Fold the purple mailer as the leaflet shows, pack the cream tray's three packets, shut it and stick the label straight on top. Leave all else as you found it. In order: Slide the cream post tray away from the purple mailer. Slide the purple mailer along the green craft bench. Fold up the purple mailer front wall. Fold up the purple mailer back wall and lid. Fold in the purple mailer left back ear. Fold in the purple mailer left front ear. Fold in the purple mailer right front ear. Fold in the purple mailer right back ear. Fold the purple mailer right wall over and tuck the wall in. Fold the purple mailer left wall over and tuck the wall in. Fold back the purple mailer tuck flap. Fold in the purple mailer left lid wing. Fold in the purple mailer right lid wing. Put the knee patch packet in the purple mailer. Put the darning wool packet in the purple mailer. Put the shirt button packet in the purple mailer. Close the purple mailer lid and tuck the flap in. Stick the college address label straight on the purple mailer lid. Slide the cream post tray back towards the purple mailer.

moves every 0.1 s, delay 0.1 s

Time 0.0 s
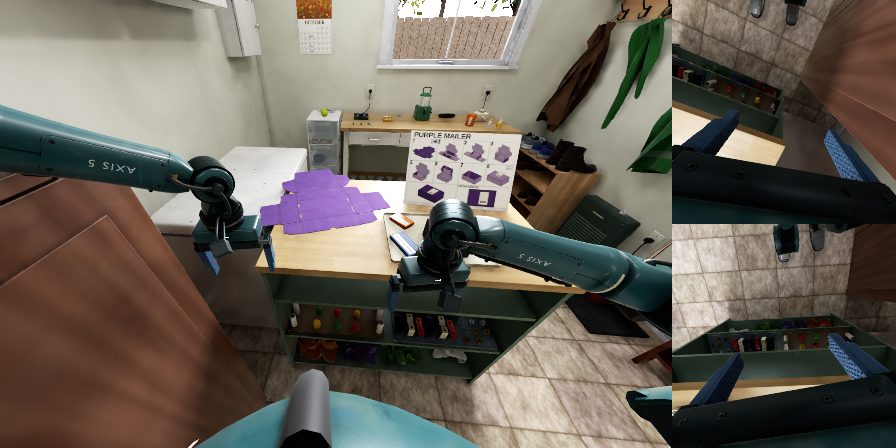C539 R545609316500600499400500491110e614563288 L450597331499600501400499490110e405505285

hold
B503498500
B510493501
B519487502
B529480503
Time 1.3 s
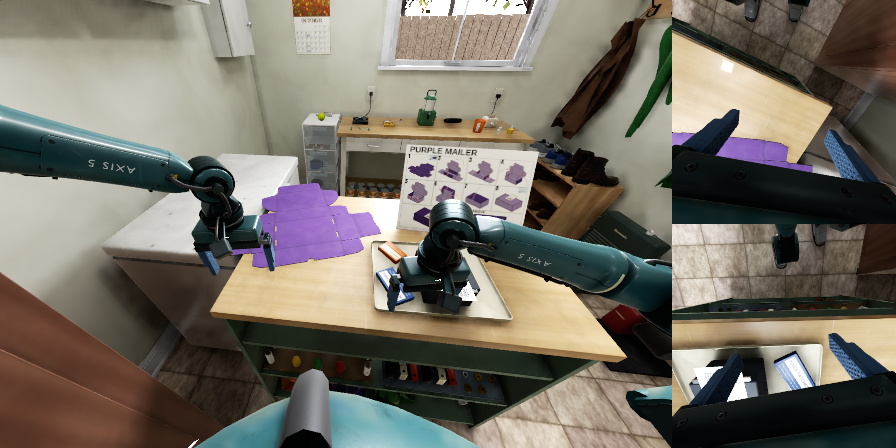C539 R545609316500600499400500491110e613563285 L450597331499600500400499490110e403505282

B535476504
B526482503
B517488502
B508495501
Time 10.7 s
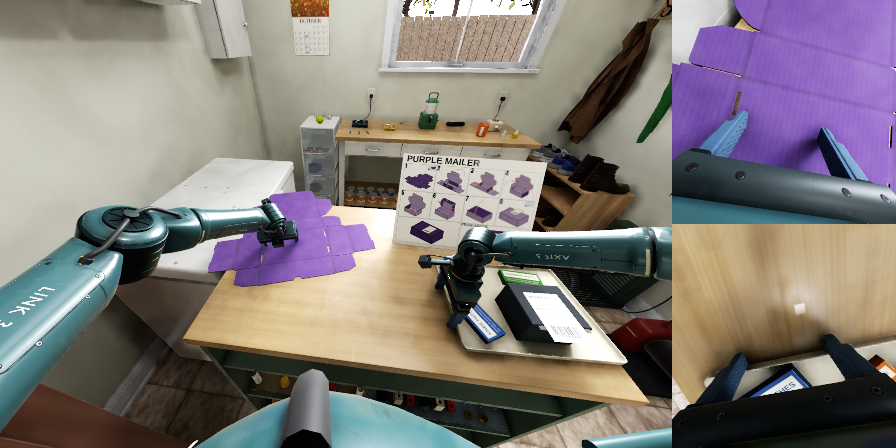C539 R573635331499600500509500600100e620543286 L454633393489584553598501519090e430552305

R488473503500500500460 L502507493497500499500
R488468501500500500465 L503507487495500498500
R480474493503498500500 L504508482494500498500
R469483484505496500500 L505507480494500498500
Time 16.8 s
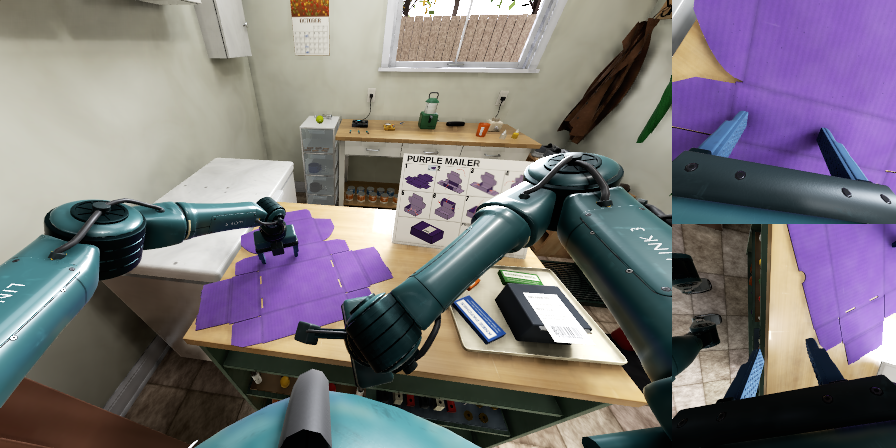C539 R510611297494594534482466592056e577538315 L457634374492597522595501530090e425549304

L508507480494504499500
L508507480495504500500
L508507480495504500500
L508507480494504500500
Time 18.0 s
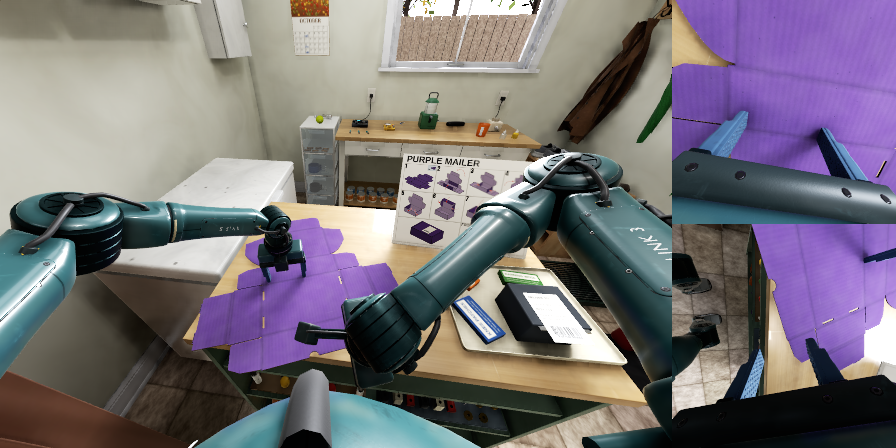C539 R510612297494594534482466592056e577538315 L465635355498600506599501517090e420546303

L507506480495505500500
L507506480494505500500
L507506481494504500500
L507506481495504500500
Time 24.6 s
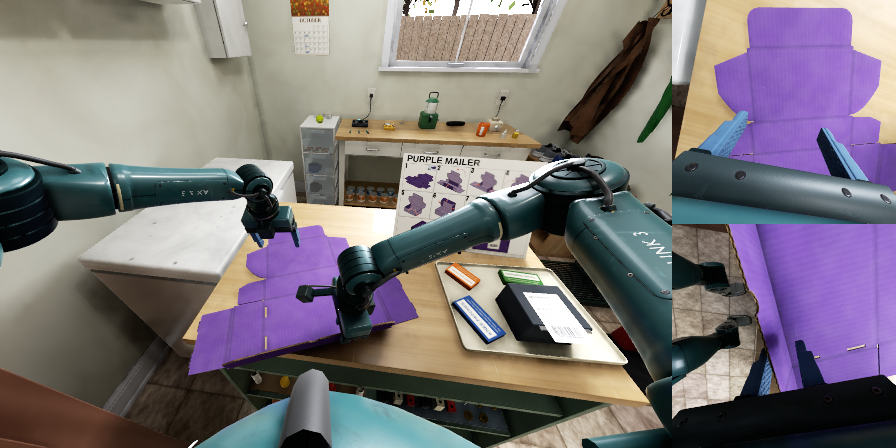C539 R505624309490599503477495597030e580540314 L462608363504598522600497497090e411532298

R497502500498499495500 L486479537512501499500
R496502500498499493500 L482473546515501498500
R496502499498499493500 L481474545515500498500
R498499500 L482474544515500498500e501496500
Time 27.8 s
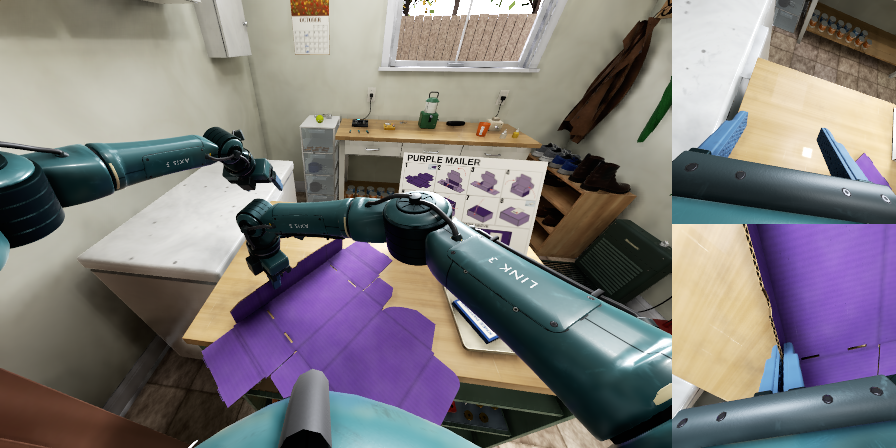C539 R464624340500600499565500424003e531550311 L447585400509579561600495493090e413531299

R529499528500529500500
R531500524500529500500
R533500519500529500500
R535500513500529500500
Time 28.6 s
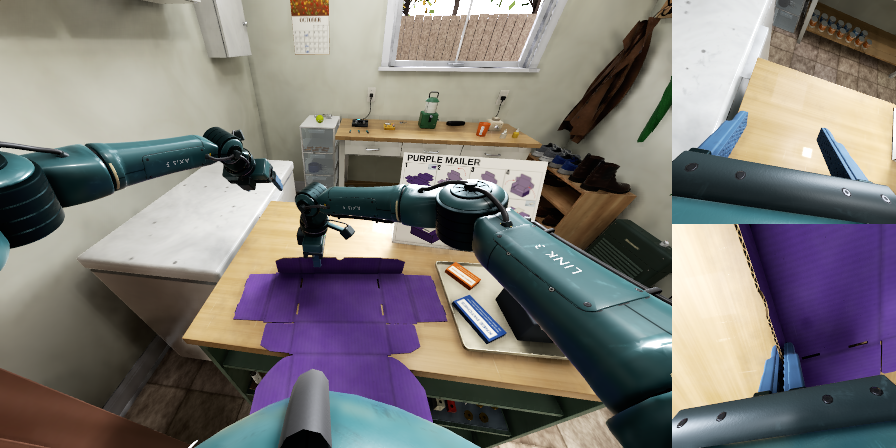C539 R489624356500600502492502400004e550549316 L447585400509579561600495493090e412532299

R501503496498504500500
hold
hold
hold
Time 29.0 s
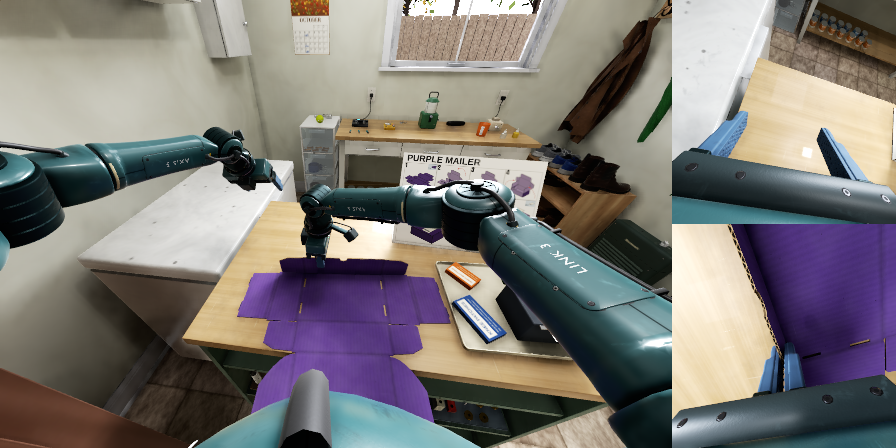C539 R491624356500600502488502401004e552549316 L447585400509579561600495493090e412532299

R500501498 B498501500
R501501502 B495501501
R501501505 B491502501
R502500509 B488503502
R502500511 B487503502
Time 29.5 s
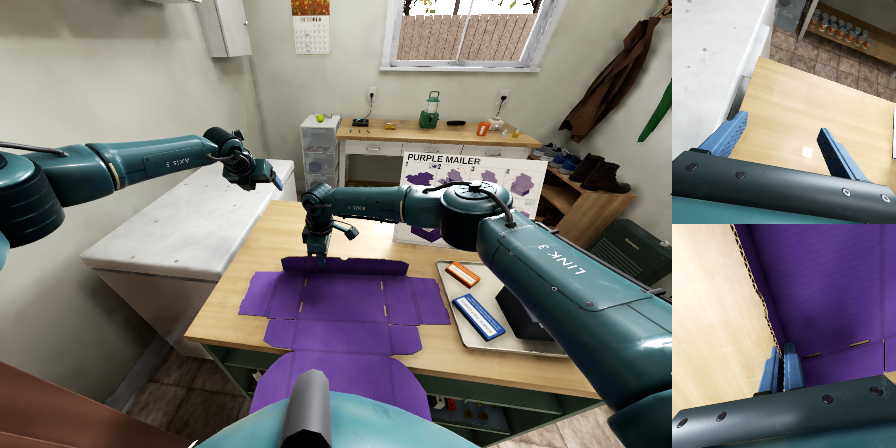C539 R492625358500600500488500401004e551549316 L447585400509579560600495493090e413531299

R502500512 B487503502
R503501511 B489503501
R502500509 B491502501
R501500506 B495501501
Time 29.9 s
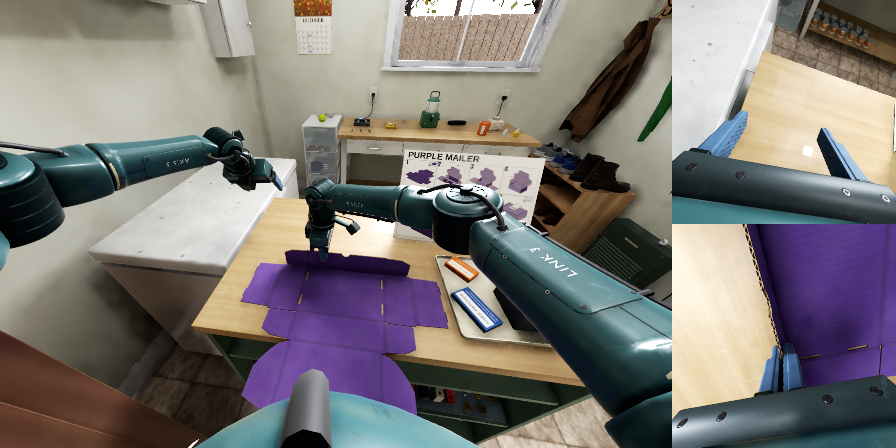C539 R493625363500600500486500401003e548551316 L447585400509579561600495493090e412531299

R500500503500501500500
hold
hold
hold
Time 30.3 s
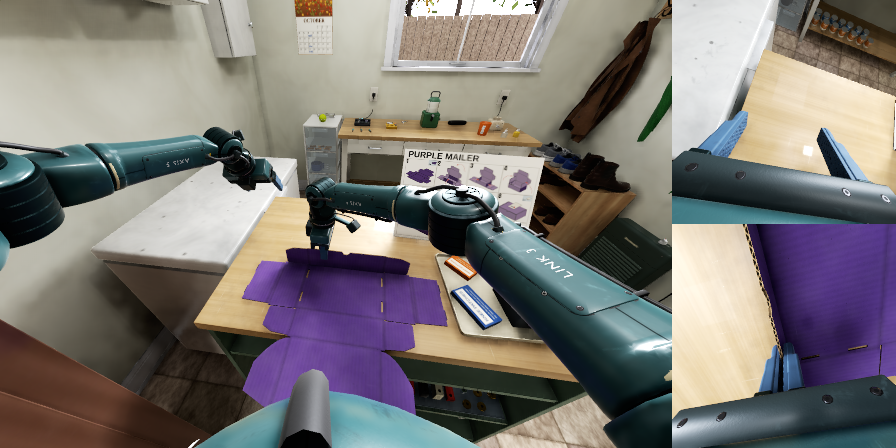C539 R493625364500600500485499401003e547551315 L447585400509579561600495493090e413531299

R500500500501500500500
hold
hold
R500500500500500500527 L500500500500500500480
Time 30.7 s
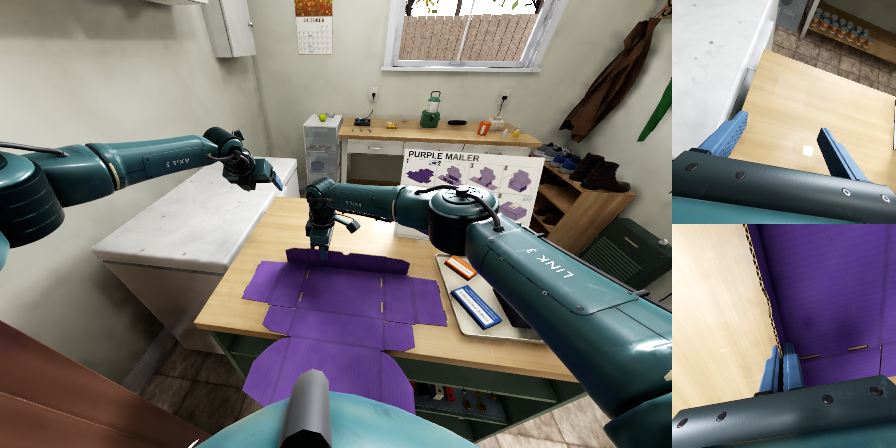C539 R493625364500600500485500401003e547551316 L447585400509579561600495493090e413531299

hold
hold
hold
hold
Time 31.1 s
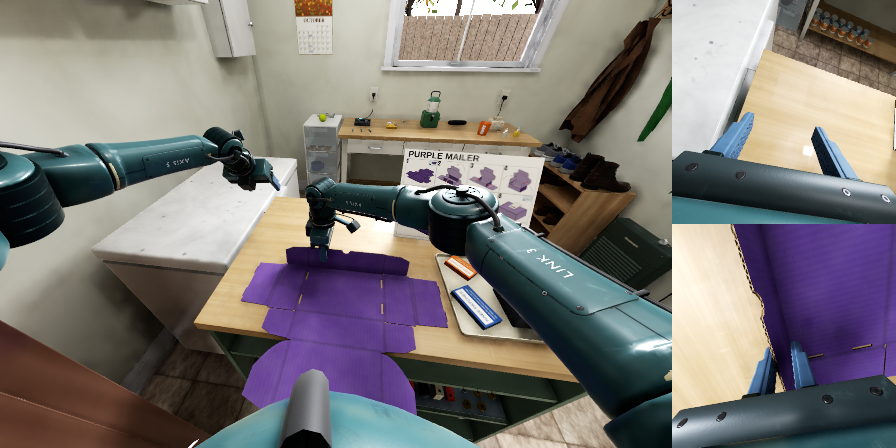C539 R493625364500600500485500401024e547551316 L447585400509579561600495493070e413531299

hold
hold
R502488501
R505471502
R513465499502493502500
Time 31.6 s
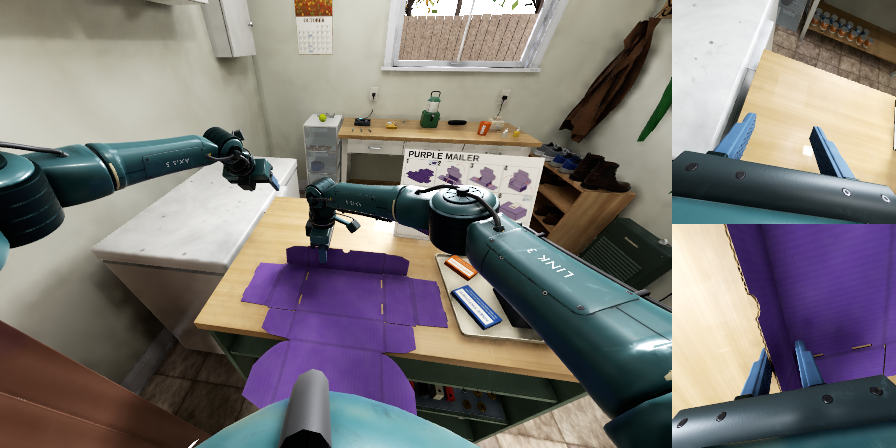C539 R493623364500600500485500401030e548550316 L447585400509579561600495493070e413531299

R523472493505483504500
R534482488508474507500
R541489483510466510500
R545493478511461512500
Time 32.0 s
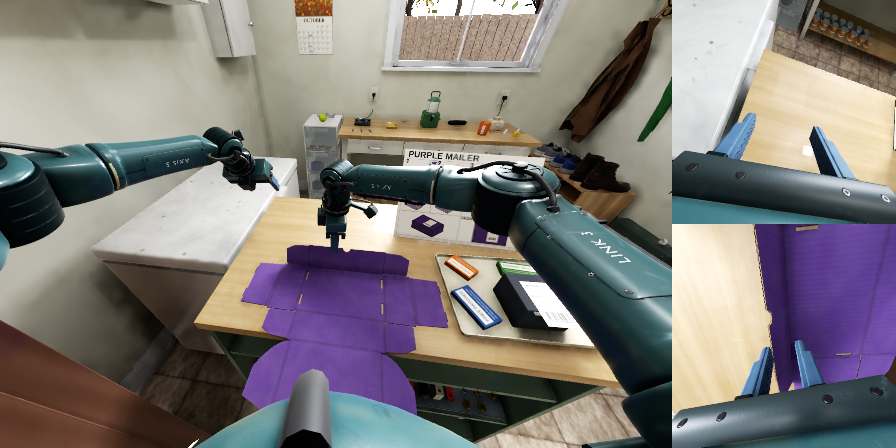C539 R502611362494600507507507400030e567542316 L447585400509579561600495493070e413532299

R548494476512459512500
R548494475512458512500 L508504493497500501500
R548494475513458512500 L523511482493501501500
R545495474514460512500 L536515473490502502500
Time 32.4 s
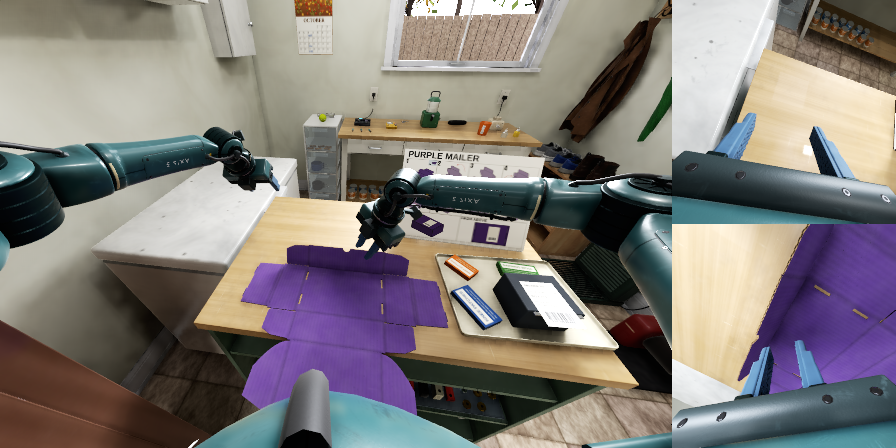C539 R522608353470594513557529423030e600543304 L448586399508580559600495493070e413531299

R542497473516461512500 L539517470488502502500
R534500472521462511500 L539518469487502502500
R524504471526465511500 L538518469487502502500
R517506471528469512500 L537517470488501503500
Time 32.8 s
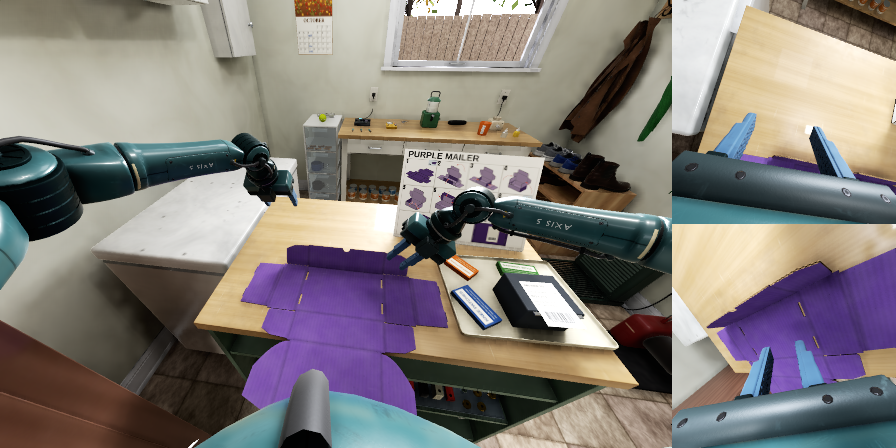C539 R539606341447584512580554474030e622547283 L464593388507589546600496491070e418530301

R514506473527473512500 L534515473489501502500
R513506474526475511500 L532514475490502502500
R512505475525476510500e510505468 L530513476490502502500
R511505474524476510500e508505472 L529513476490501502500
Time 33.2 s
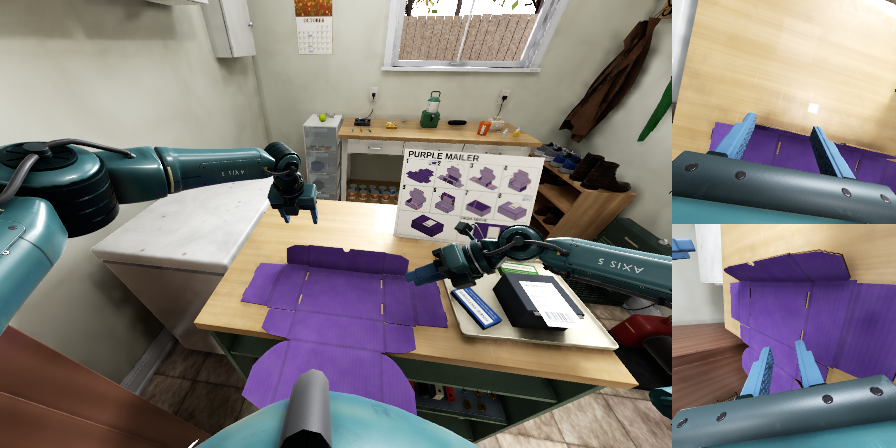C539 R545609330428567516569567529030e631549265 L478599376505595531599498489070e427532304

R512506474524476510500e505503479 L529513477491501501500
R513506473525476510500e504498484 L530514476491501501500
R513505471525475511500e502499490 L530514475490501502500
R508509468520484513500 L533514473489502502500
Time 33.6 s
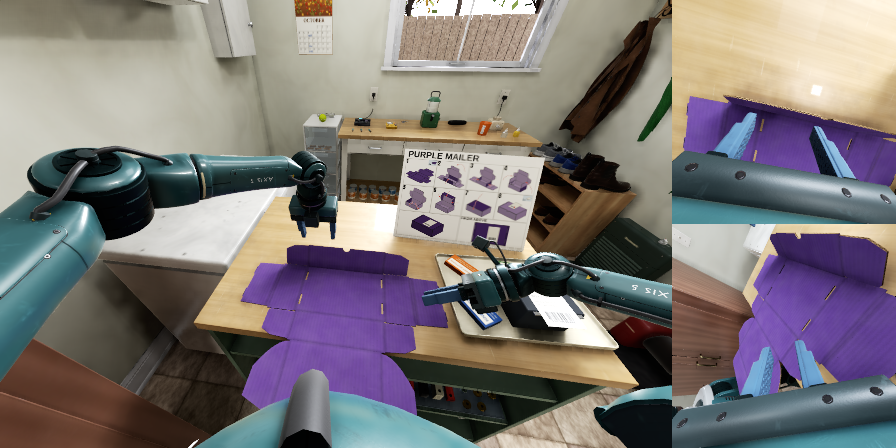C539 R551611319414551510542557570030e634550256 L491605366503598518599499488070e436534306

R498516464510500516500 L537515470488502502500
R491522463500515518500 L531521475490501502500
R488524463493523518500 L518529485494501501500
R487526465490526518500 L506535495
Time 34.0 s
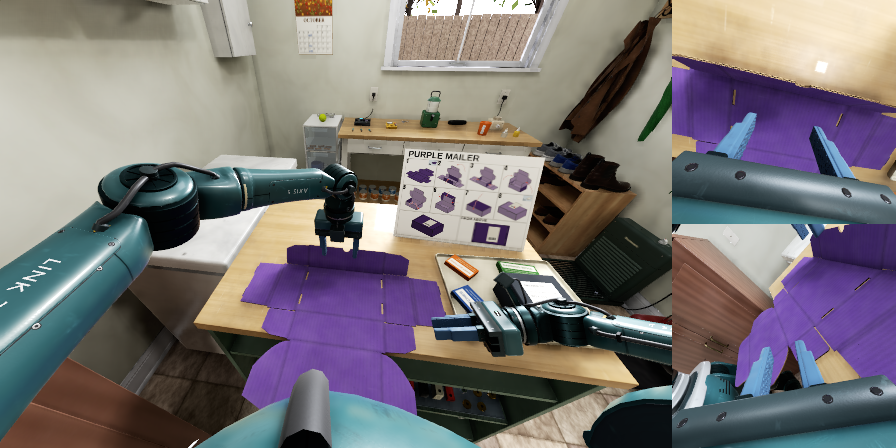C539 R551616304405529514528552581030e634549251 L505612355500600502599500486070e449540306

R487527464489528519500 L501540499
R490524469490525516500 L500536499
R496514483495514508500 L500520500
R499505496499505503500
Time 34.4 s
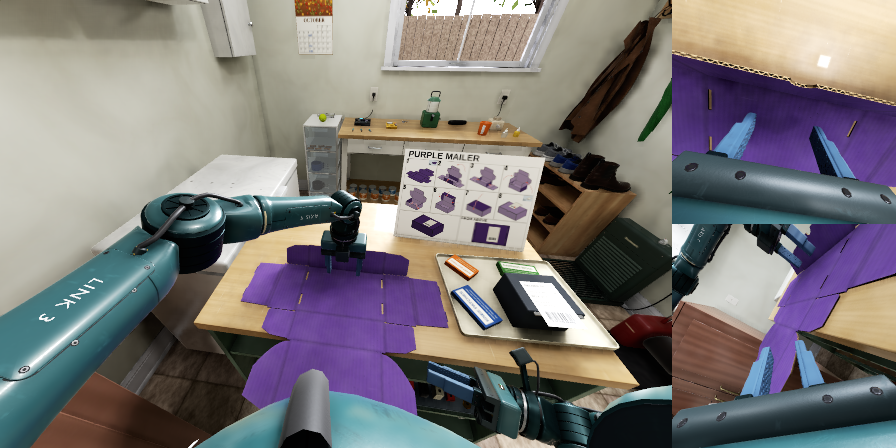C539 R546627289412510546539571558030e633559249 L506627353500600500599500486070e453549305

L500500500500500500500
hold
R499502500504500501470 L500503499499500500500
R497509500512503504500 L500511497497500500500
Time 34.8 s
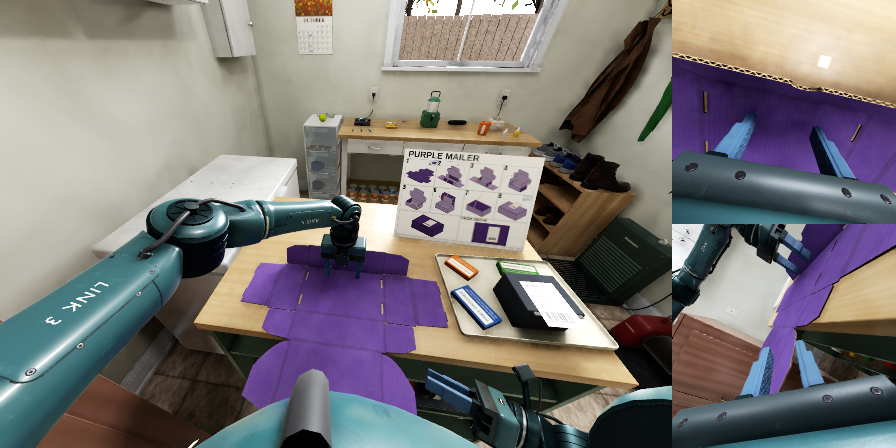C539 R546628288414508550540573556030e633561248 L506629353500600500599500486070e453550305

R495516501520505508500 L500517496496499500500
R494519501523506509500 L500516498
R494519500524507509500 L499512499500500501500
R495519499524507509500e468550497
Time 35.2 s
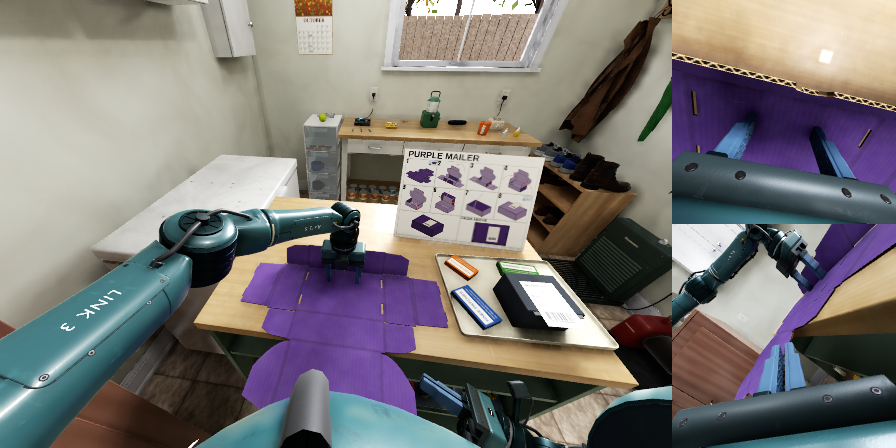C539 R544634289417487555537561570000e627576247 L506634352500600496599500486070e456554304

R491516501520506508500e468543500
R479508505512504504500
R470502508505502501500
R467499510
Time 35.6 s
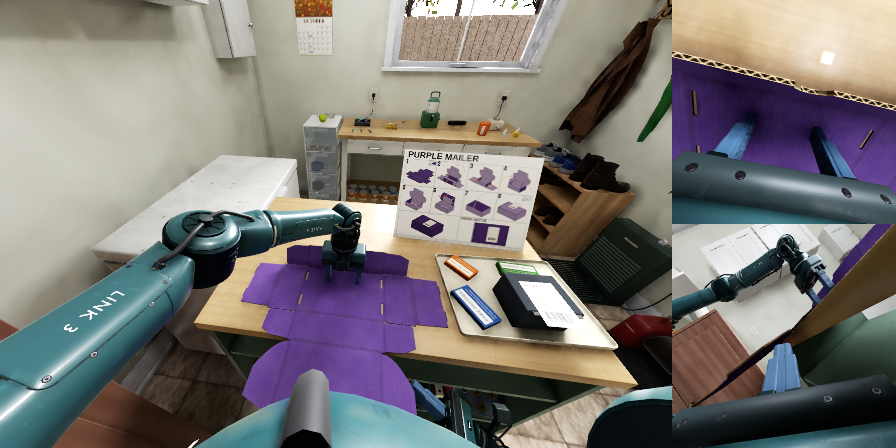C539 R539640289425463555538543582000e615594246 L506634353499600497599501486070e456554305

R467499510501500501500 L499507500499500499500
R467499510502500501500
R472500508
R484500505
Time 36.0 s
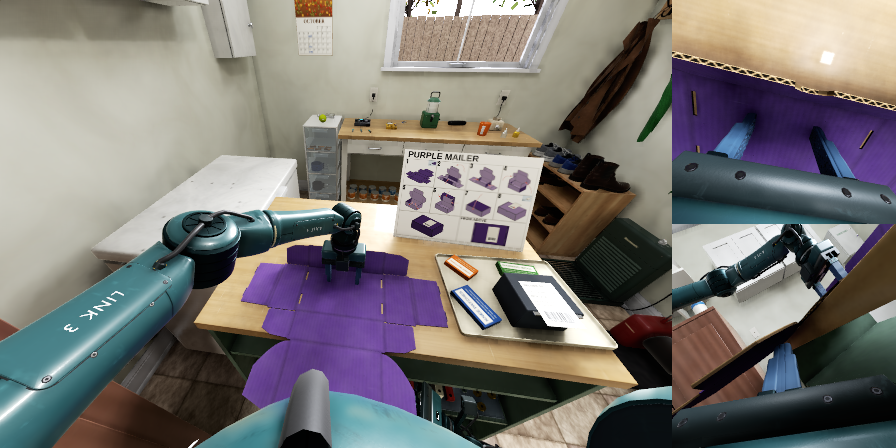C539 R525640293425461554538541583000e608601247 L506634353499600497599501486070e456554305

hold
hold
hold
hold
hold
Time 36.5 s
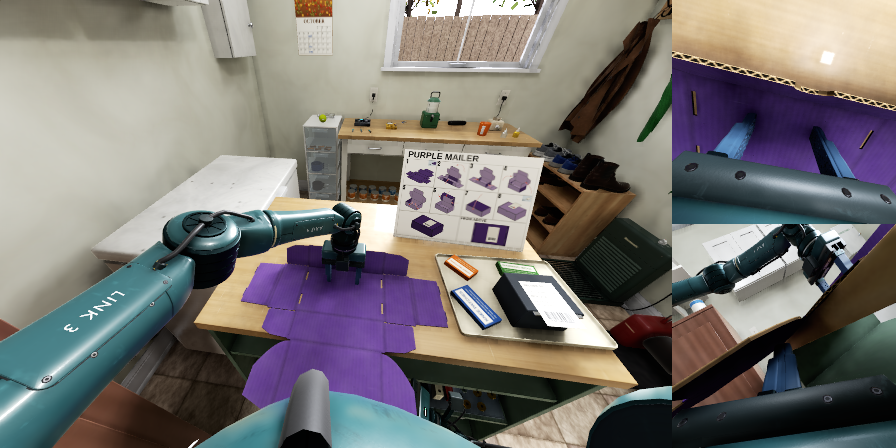C539 R521639294425461554538541583000e606602248 L506634353499600497599501486070e457554305

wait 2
R500490501495501496500 L499508500
R500480501490502492500e526479484
R501475502488502489500e531473478
R501475503488501487500e528471480
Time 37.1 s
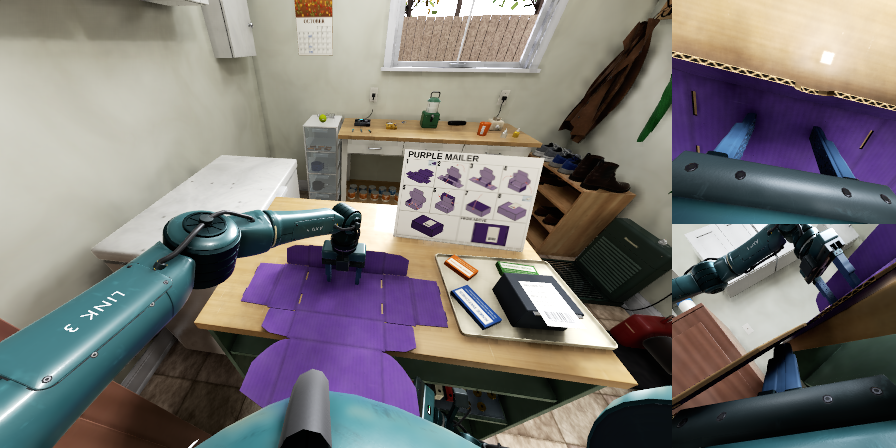C539 R521634294424472558543545578000e611598245 L506634353499600497599501486070e457554305

R501475506487500485500e526468482
R501476508488499485500e520472479
R502478513492497488500e514479486
R503482520497496491500e509487500
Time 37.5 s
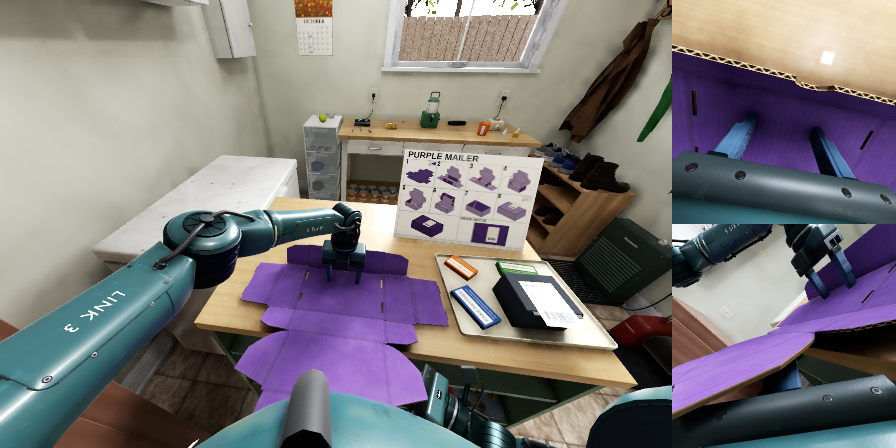C539 R522624296420499560553548570000e622586237 L506634353499600497599501486070e457554305

R504487526503494492500e506491514
R504491529507493492500e504493522
R504496530508492493500e503493527
R504499531506492494500e502493530
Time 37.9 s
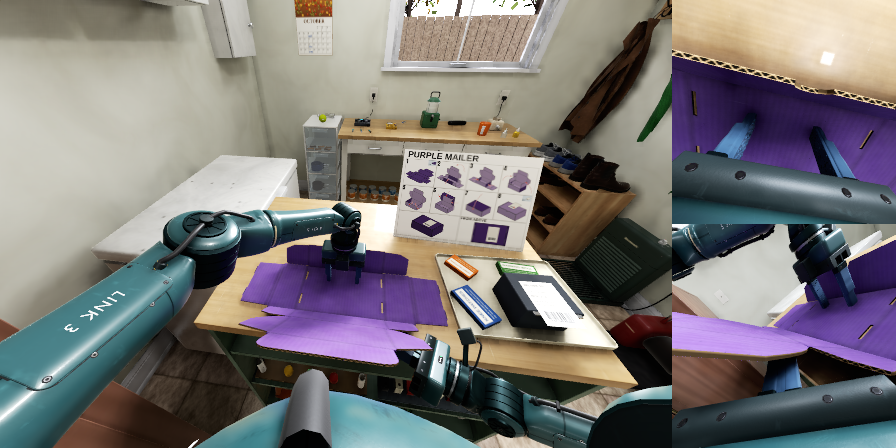C539 R523619306415507553551538577000e625581240 L506634353499600497599501487070e457554305

R505501531502494495500
R505502531499496496500 L500508498
R505504531496496493500
R504506530494495489500
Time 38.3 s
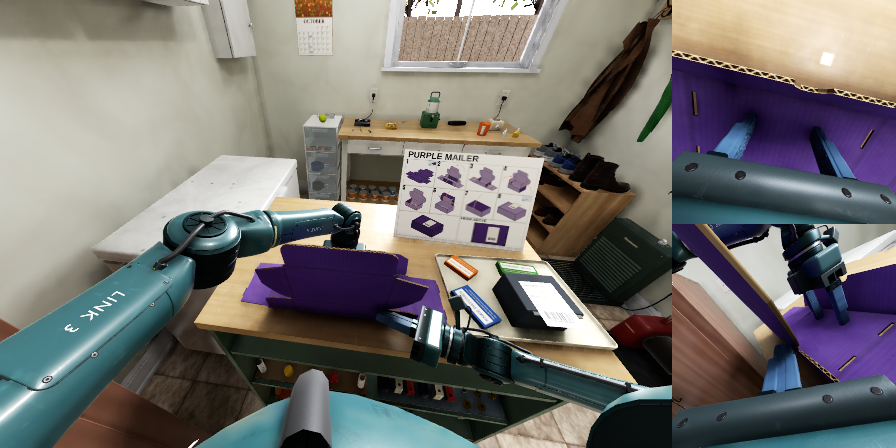C539 R525618318411510545545532583000e626577252 L506634353499600498599501487070e457554305

R504509529493494487500
R504511527492493487500
R504510522494495490500e496483528
R503507514497498494500e497494513
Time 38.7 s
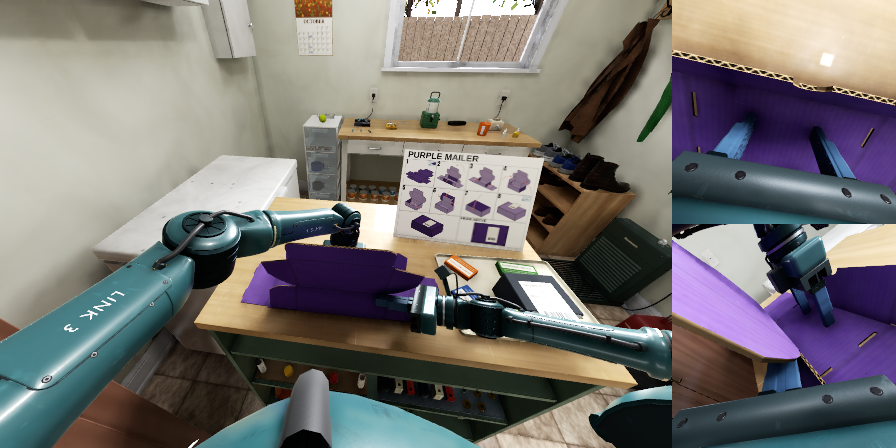C539 R526621327410529533542532585000e626568267 L506634354499600498599501487070e456554305

hold
hold
hold
R500502496502504504500
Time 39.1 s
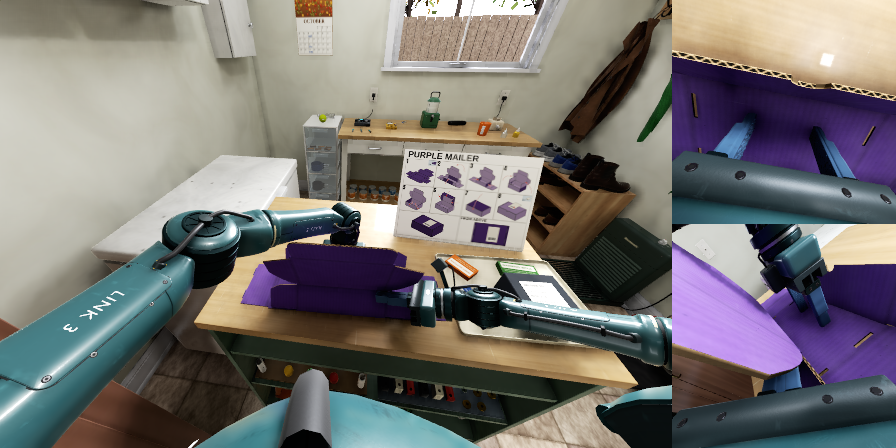C539 R526621329411532531541533585000e625566270 L506634354499600498599501487070e456554305

R498500487504507508500
R497499481505508510500
R497499478505507510500
R497501471505506510500e499520463
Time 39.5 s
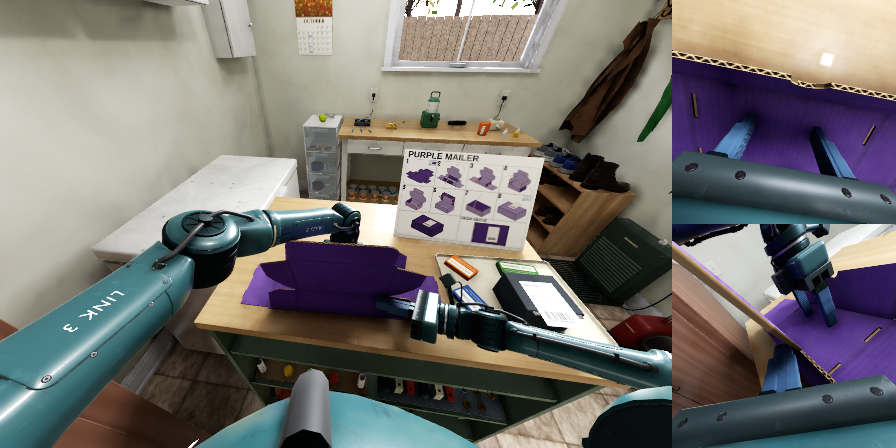C539 R525619323411520541545532583000e626572261 L506634354499600498599501487070e456554305

R501504466504503505500
R516513472499498492500
R529520481495492481500
R537523485493490476500
